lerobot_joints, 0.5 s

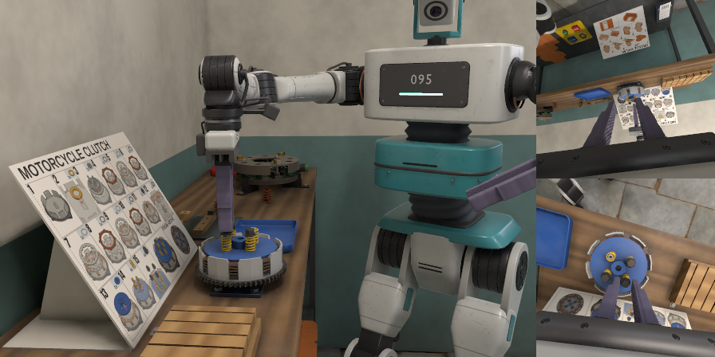R joints 88 14 -78 48 -99 98 -96, 616 -151 942, 0 0 -100, 77 64 0, 24. L joints 4 47 16 121 101 -82 -41, 415 216 997, 33 -80 -50, 92 38 0, 40. Torso joints 342. Base. Camera 1229 463 1196, -75 -63 -20, -64 77 -2
{"right_j1.pos": 88.4, "right_j2.pos": 14.2, "right_j3.pos": -77.6, "right_j4.pos": 48.3, "right_j5.pos": -99.3, "right_j6.pos": 97.6, "right_j7.pos": -96.4, "right_grip.pos": 19, "left_j1.pos": 4.2, "left_j2.pos": 46.6, "left_j3.pos": 16.2, "left_j4.pos": 120.9, "left_j5.pos": 100.6, "left_j6.pos": -82.3, "left_j7.pos": -40.6, "left_grip.pos": 31, "t1.pos": 342.4, "forward.pos": 0.0, "left.pos": 0.0, "turn_left.pos": 0.0}

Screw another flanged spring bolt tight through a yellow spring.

{"right_j1.pos": 88.8, "right_j2.pos": 13.9, "right_j3.pos": -78.9, "right_j4.pos": 47.8, "right_j5.pos": -98.4, "right_j6.pos": 97.3, "right_j7.pos": -125.2, "right_grip.pos": 0, "left_j1.pos": 4.2, "left_j2.pos": 46.6, "left_j3.pos": 16.2, "left_j4.pos": 120.9, "left_j5.pos": 100.6, "left_j6.pos": -82.3, "left_j7.pos": -40.6, "left_grip.pos": 31, "t1.pos": 342.4, "forward.pos": 0.0, "left.pos": 0.0, "turn_left.pos": 0.0}
